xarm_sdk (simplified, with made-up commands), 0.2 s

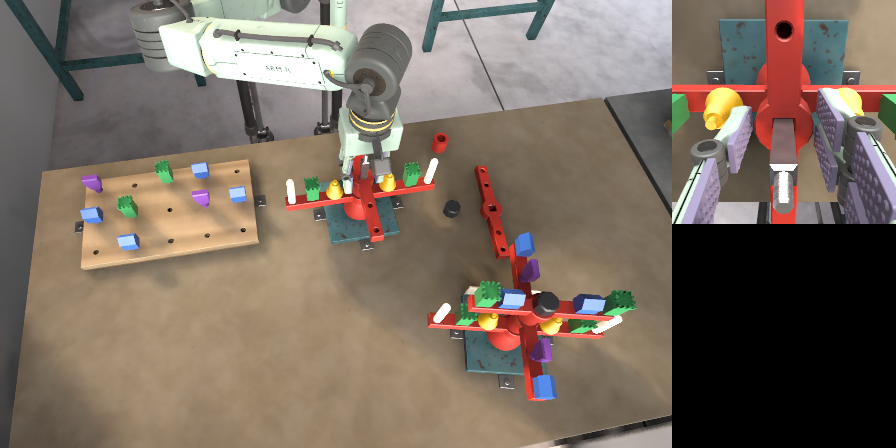R 709 95 121, 1 0 -100, 5 -100 0, 44. Camera 1126 -23 776, -45 8 -89, 13 99 2
arm.set_servo_cartesian([709.1, 95.2, 121.2, 179.9, -0.4, 2.9])
arm.set_gripper_position(311)

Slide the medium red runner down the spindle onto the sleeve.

arm.set_servo_cartesian([708.9, 95.3, 121.3, 179.8, -0.4, 2.9])
arm.set_gripper_position(336)
